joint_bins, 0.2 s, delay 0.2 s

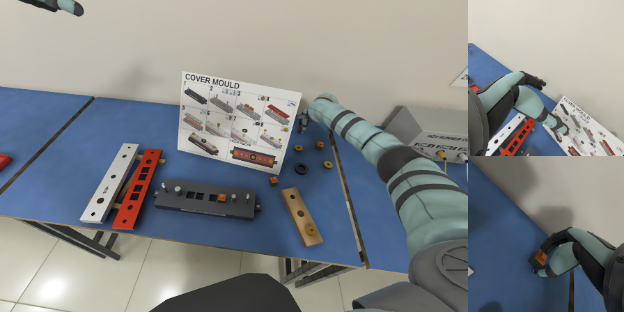R joints 49 53 -39 54 57 -57 58, 636 -482 29, 3 -2 -100, 89 -46 3, 36, tips 12 15 104, 20 64 105, 5 64 105. L joints 107 78 -54 127 98 -86 163, 461 98 510, 41 -75 -52, -86 -51 7, 81, tips 13 10 103, 18 -89 104, 3 -89 105. Torso joints 259. Base. Head -16 45. Camera 128 -23 580, 60 -19 -78, -27 -96 3

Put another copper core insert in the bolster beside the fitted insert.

128 128 128 128 128 128 128 87 128 132 128 128 124 128 128 124 128 128 128 128 128 128 128 128 255 128 128 128 128 128 128 128 128 128 128 128 128 128 128 128
